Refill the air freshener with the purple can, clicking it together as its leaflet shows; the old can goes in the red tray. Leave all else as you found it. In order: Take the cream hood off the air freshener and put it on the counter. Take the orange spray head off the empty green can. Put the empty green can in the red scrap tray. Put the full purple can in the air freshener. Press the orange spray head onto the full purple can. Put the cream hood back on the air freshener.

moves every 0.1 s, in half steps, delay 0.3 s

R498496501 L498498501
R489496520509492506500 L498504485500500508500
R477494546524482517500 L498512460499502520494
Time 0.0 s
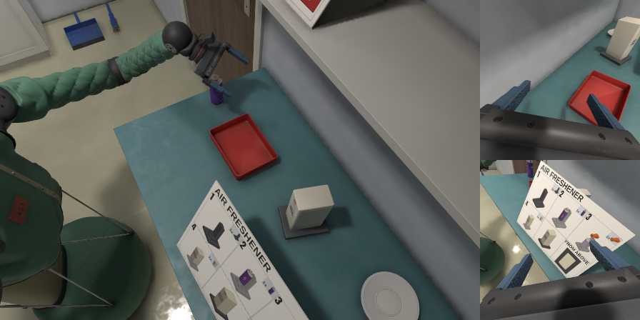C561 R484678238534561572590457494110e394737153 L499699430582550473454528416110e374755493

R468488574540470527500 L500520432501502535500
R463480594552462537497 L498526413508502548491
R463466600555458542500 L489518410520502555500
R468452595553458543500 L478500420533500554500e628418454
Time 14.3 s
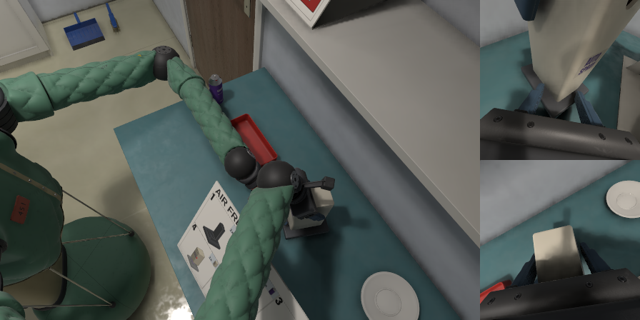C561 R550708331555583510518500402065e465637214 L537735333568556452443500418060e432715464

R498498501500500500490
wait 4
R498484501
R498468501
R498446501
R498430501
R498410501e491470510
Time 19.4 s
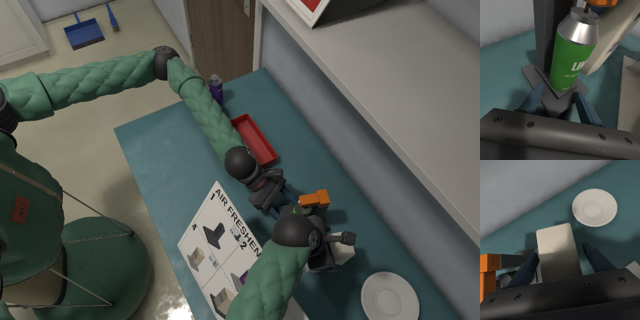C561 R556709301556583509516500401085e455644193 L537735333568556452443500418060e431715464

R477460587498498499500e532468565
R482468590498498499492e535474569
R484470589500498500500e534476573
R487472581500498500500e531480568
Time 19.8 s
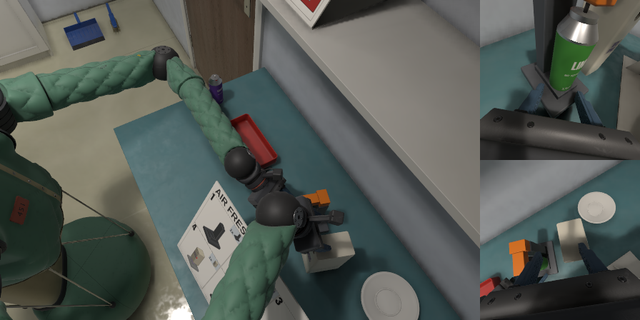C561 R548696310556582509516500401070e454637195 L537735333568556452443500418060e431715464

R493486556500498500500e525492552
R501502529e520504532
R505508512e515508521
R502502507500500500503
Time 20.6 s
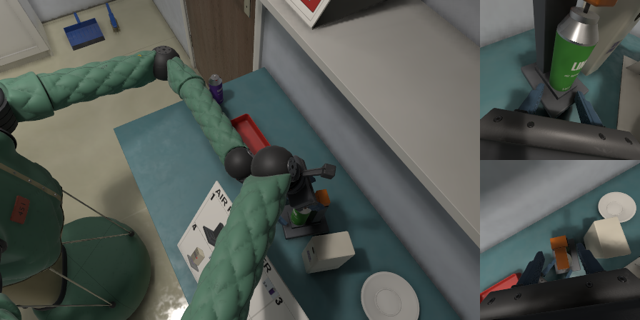C561 R546692330555583510518500402065e461630212 L537735333568556452443500418060e432715464

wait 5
R498498499
hold
hold
hold
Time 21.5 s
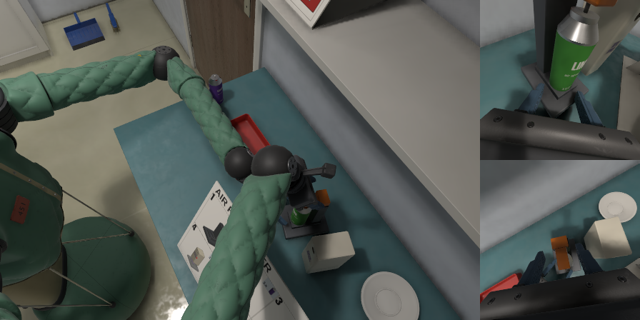C561 R547692330555583510518500402060e461631212 L537735333568556452443500418060e432715464

R509512505
R519528507
R525536507
R523532506
R517528505
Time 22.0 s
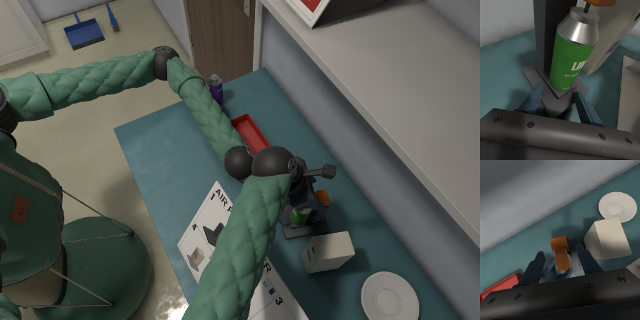C561 R547692330555583510518500402060e462631212 L537735333568556452443500418060e432715464

R514520504501502498500
R508510502
hold
hold
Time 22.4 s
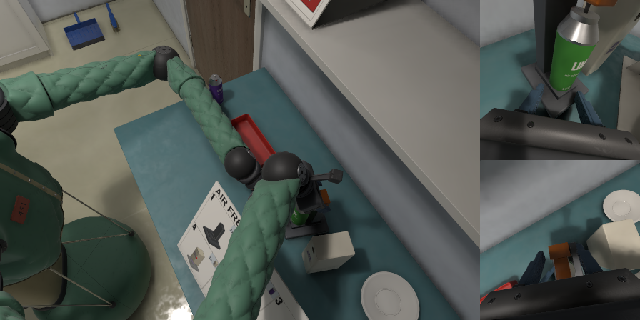C561 R553701331555583510518500402060e465635215 L537735333568556452443500418060e432715464

R498496501500500500460
R498498501500500500460
R497498503500500500460
R498498501500500500460
R498496501500500500462
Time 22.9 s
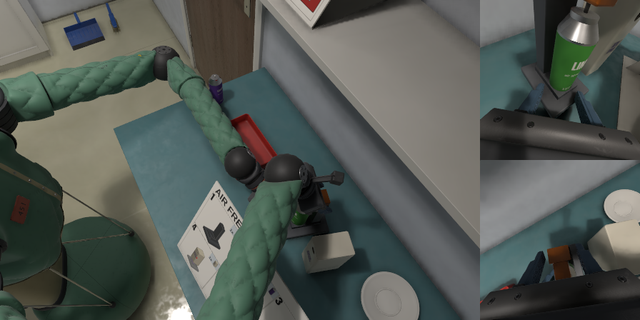C561 R554703331556582510517500401060e466636215 L537735333568556452443500418060e432715464

hold
hold
hold
R498488501e505498512
R498480501e503494511
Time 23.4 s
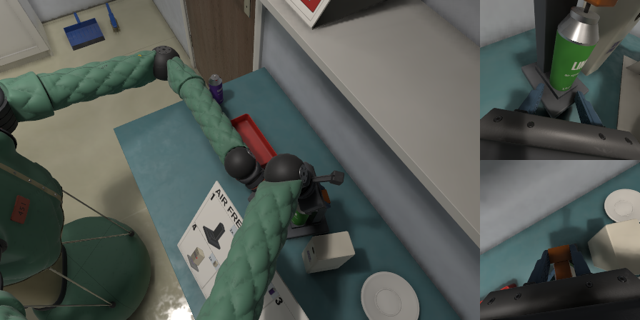C561 R554703332556582510517500401037e466636215 L537735333568556452443500418060e432715464

R498468501e501492511
R500462500
R516456494
R540454488 L499510502
R569464481500498500500 L498494501
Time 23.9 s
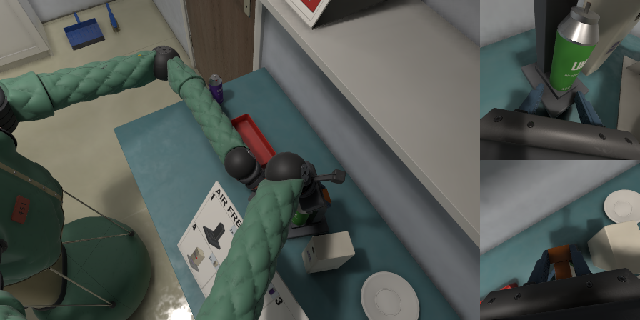C561 R554700332555583510517500401037e465634215 L537735333568556452443500418060e432715464

R592482475e521520528 L493470504
R599490471e526522534 L479438515501500502500e500460515
R590484472e528524536 L468414527501496502505e496448522
R570486477e526526534 L482400522504486507500e512440503
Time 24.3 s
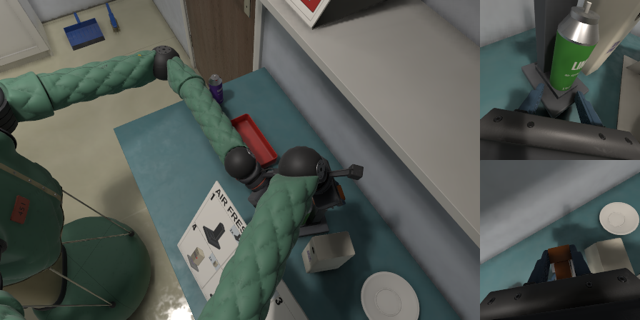C561 R563692329555583510518500402037e465634216 L537735333567557453443500418060e432714464

R550490484e522524533 L507398512505478514504e530432473
R527496491e518518526 L526392505506474516500
R509498496 L526398503506472516500
L513406497506470518500
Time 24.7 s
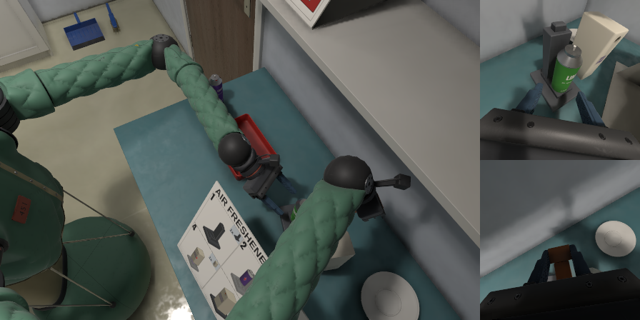C561 R582690323555583510518500402037e468637221 L533720337568559457446499416065e432704467

R495494503500498500500 L491430487506468518504
L461472469506468518500
L441512457508470517506
L457528466508470517500
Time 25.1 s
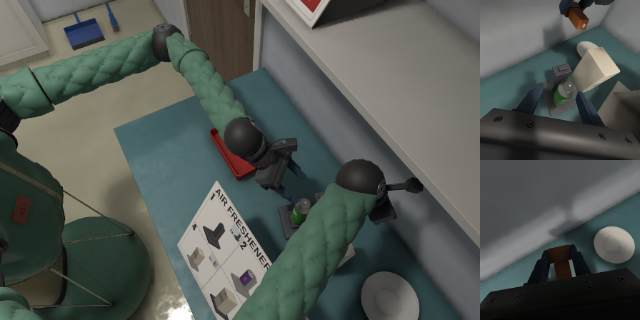C561 R587690322555583510518500402037e469637222 L538699337567569473465497406064e439686458

R498498501 L488522482506472516500
L512520495503480511500
L522518504500490506500
L517510507
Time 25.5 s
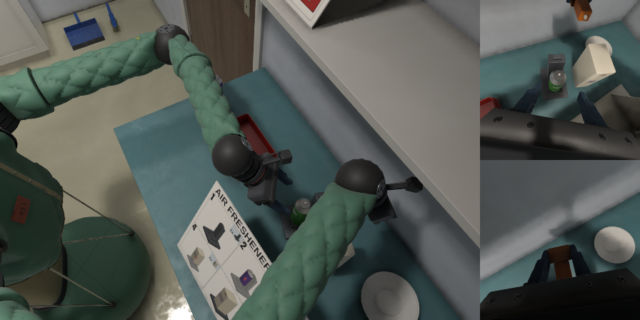C561 R586690322555583511519500402037e469638222 L530698330562578491487499401070e445680447

L507502504
hold
hold
hold
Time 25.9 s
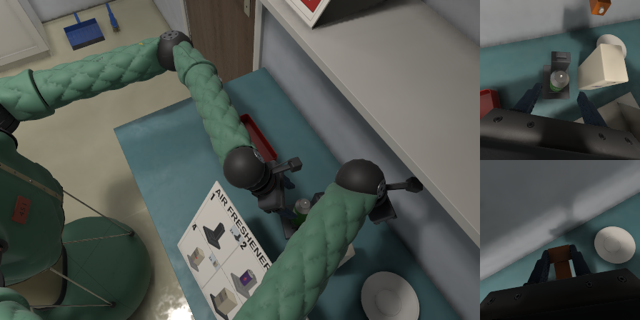C561 R586690322555583511519500402037e469637222 L534703329557582498497500400070e448680442

hold
hold
hold
hold
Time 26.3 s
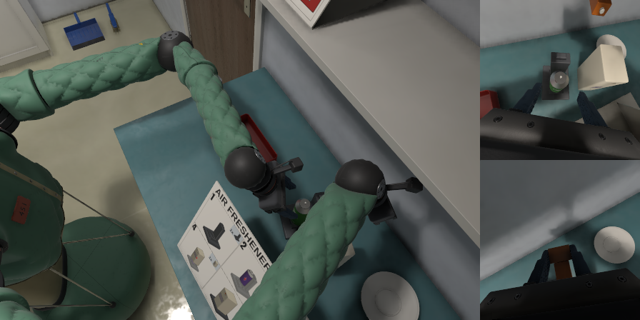C561 R586690322555583511519500402037e469637222 L534703329557582498497500400070e448680442

hold
R495494503
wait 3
L510512503
L520530501
L531544502502502501500
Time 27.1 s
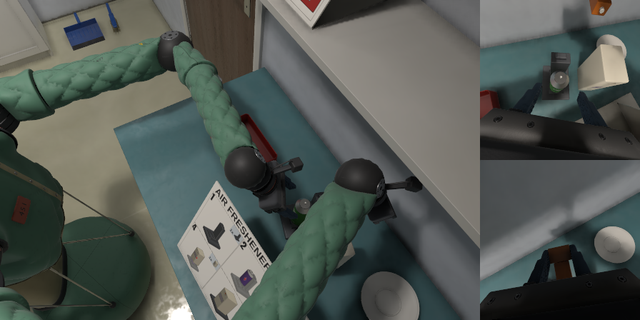C561 R586690322555583511519500402037e469637222 L534703329557582498497500400070e448680442

L535550501
L531544500
R498496501 L523532500
L516526500e506516485
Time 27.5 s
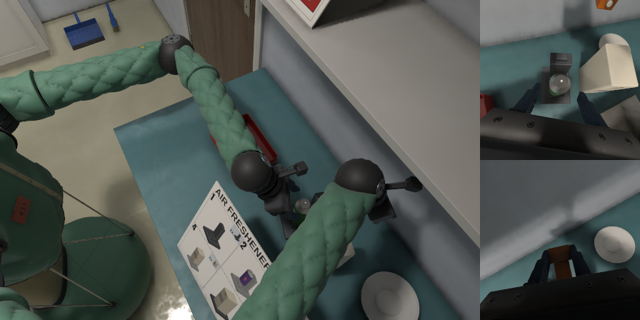C561 R586690322555583511519500402037e469637222 L538709330557582498496500400070e448683440

L514522502
L508510502
hold
L498496501
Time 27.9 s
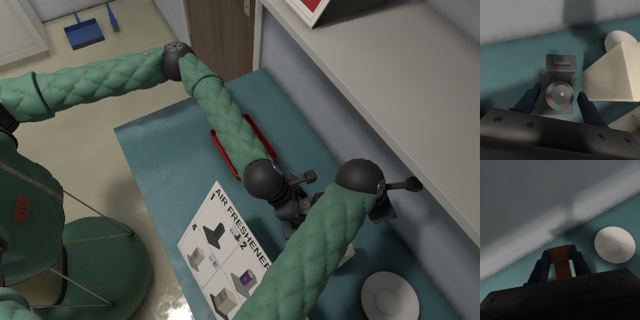C561 R586690322555583511519500402037e469638222 L544717329557582498496501400070e449687438

L498496501500500500460
L498496501500500500460
L498496501500500500460
L498498501498500499460
L498498501498500499460
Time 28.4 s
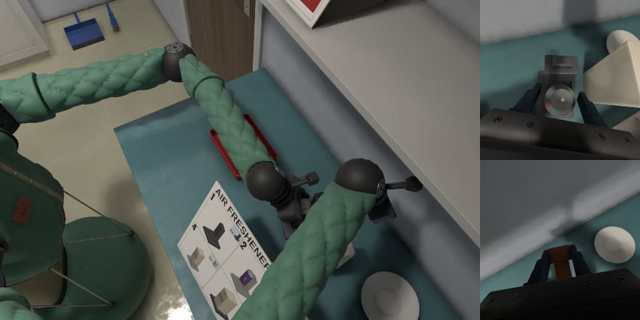C561 R586690322555583511519500402037e469638222 L546719329557582498496501400070e449687438

L498496501500500500490
L498496499500500500490
L498496499500500500490
hold
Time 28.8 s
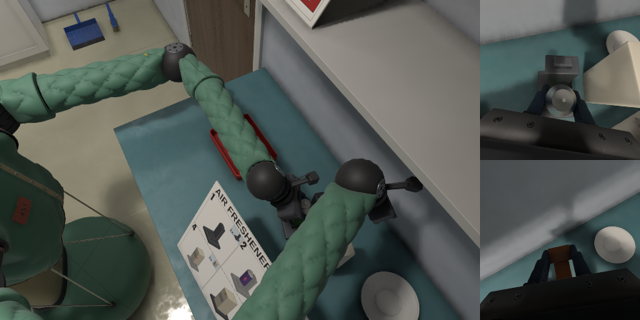C561 R586690322555583511519500402037e469638222 L546719329557582498496500400043e449688438

hold
hold
hold
L496480501
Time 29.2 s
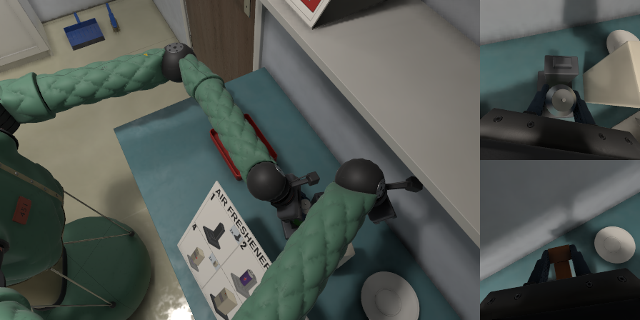C561 R586690322555583511519500402037e469638222 L546719329557582498496501400043e449687438

L495462505
L485450519
L473452538
L458466563
L447482581500498500500
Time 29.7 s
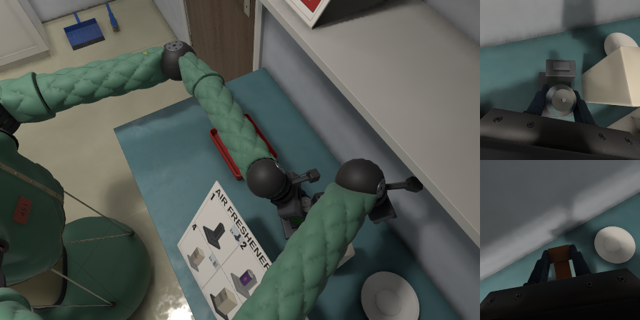C561 R586690322555583511519500402037e469638222 L545715330557582498496500400043e449686438

L441488590
L439488589
L440490592499498502500
L441490588
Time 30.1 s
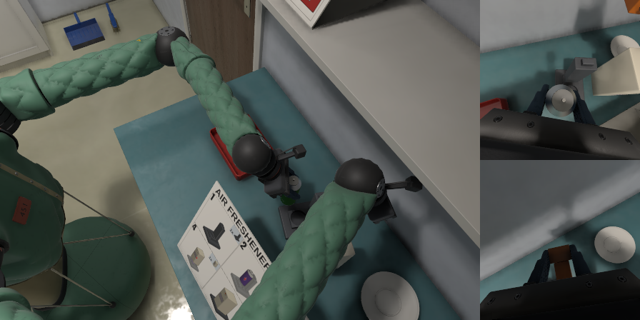C561 R586690322555583511519500402037e469638222 L536709344557582498497500400043e444683450

L441490588502498501500e445504574
L438488591502498501500e439502575
L441488590499498502500e437506572
L440490592499498502500e433510571
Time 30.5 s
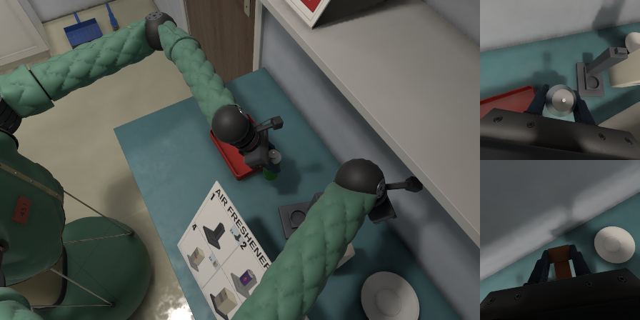C561 R586690322555583511519500402037e469638222 L524707363557582499498500400043e432685469

L443490588500498500500e431506566
L444496584500498500500
L463512554
L483528524
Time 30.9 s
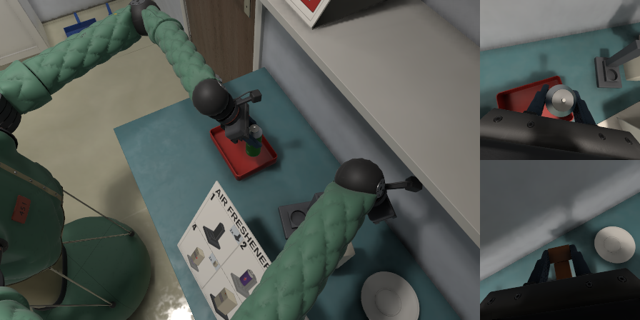C561 R586690322555583511519500402037e469638222 L512705382557582500499500400043e418684485

L495524505
hold
hold
hold
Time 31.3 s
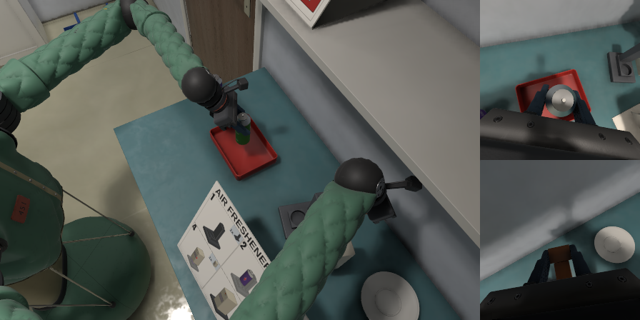C561 R586690322555583511519500402037e469638222 L505709392557582500500500400043e407686495

hold
hold
L501498498
hold
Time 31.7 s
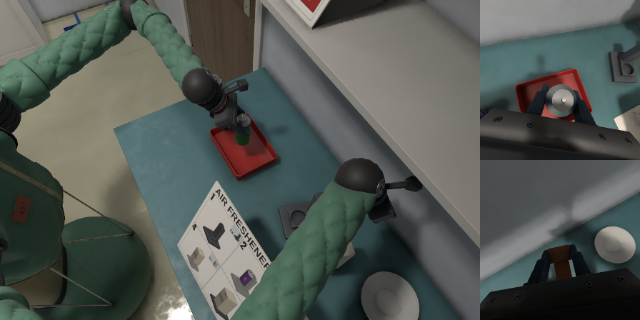C561 R586690322555583511519500402037e469638222 L505709392557582500500500400043e406687495

hold
hold
L498518499
L498542499
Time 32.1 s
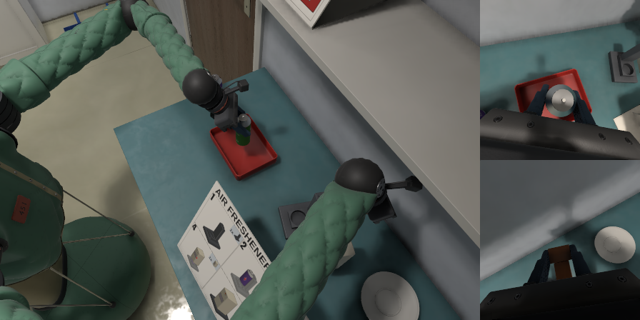C561 R586690322555583511519500402037e469638222 L506709392557582500500500400043e407687495

L498552501
L498550501
L498536499e501522498
L496524499e503514495
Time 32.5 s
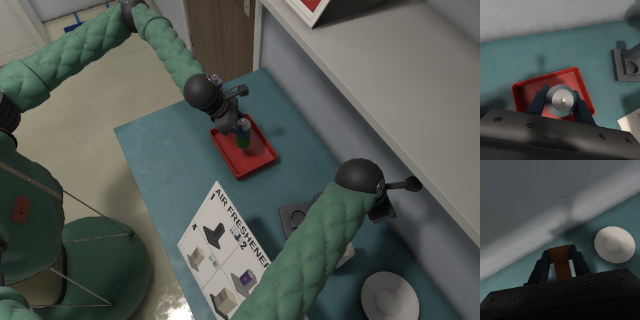C561 R586690322555583511519500402037e469638222 L506715392557582500500500400043e406689495

L498508499e503510497
L498504499500500500527e505508495
hold
hold
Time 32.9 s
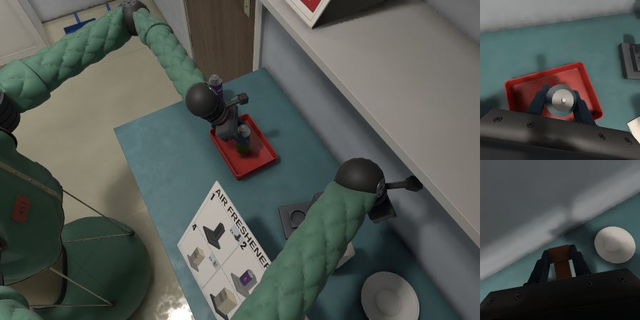C561 R586690322555583511519500402037e469637222 L505723392557582500500500400043e405693496

hold
L496494501
L484476500
L469454500
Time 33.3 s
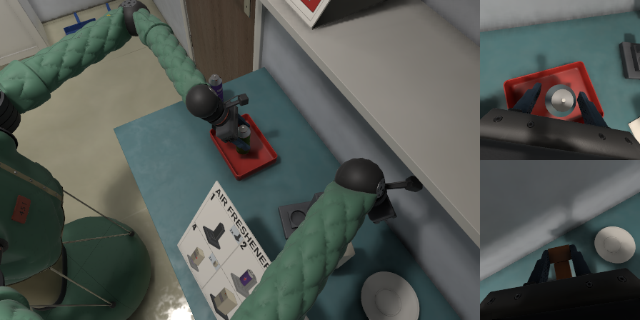C561 R586690322555583511519500402037e469638222 L506723392557582500500500400070e405693496

L454434502
L444426510
L443438536499496502500
L447464567499492504500e440482540
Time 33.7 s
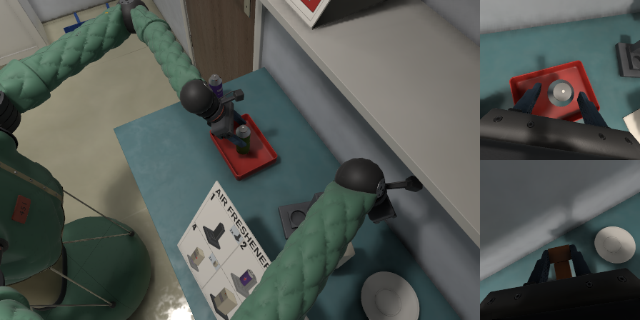C561 R586690322555583511519500402037e469638222 L501717392557582500500500400070e404691497

L451480584498490506500
L451488590498490506500
L453492597500488506500
L454490595500488506500
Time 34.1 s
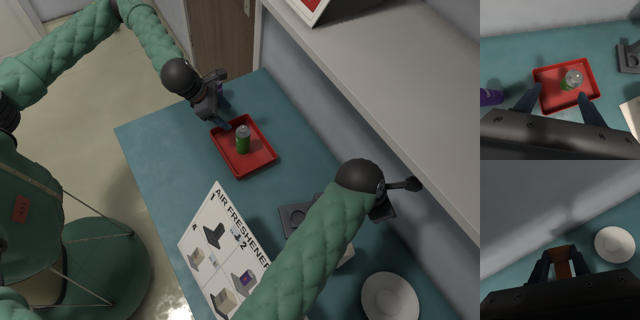C561 R586690322555583511519500402037e469638222 L490707402556583502504500400070e395686503

L453490591500490506500
Re510510517 L453490591500490506500e417496532
L456490588498490506500e420496526
L461490583498490506500e426496522
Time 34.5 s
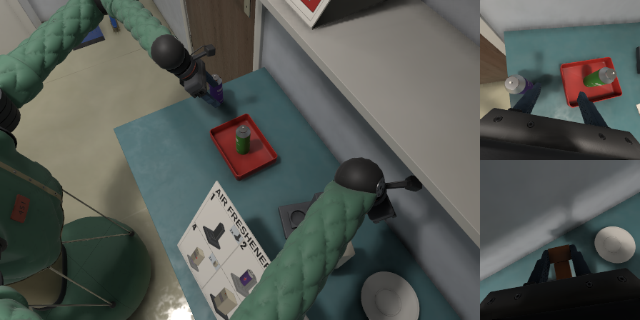C561 R586690322555583511519500402037e470638222 L480705422552585506512500401070e377685513

L478502558e458506511
L495514528501496502500e489510503
L504514509
L502504501
